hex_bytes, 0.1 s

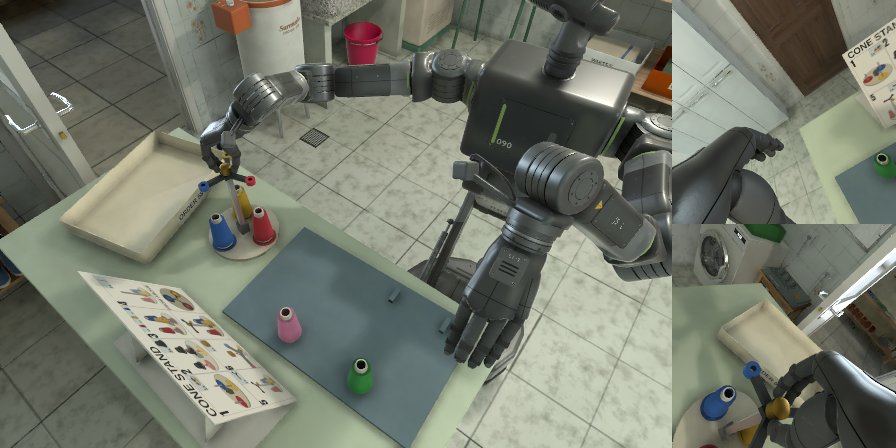R -261 693 725, 0 100 0, -96 0 29, 22, tips 14 27 124, 24 65 126, 7 63 125, -10 40 59, -22 39 54. L 182 561 282, 0 100 0, 56 0 83, 96, tips 15 12 123, 21 -106 124, 4 -106 125, -13 -107 122, -28 -104 102. Camera 941, -1 78 63, 100 1 0

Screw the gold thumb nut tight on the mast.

8008008008047FD58DB4E80C8128008008008008008008008008008008007F3800800800800800800800000800800800800800800800800800800800800800800800
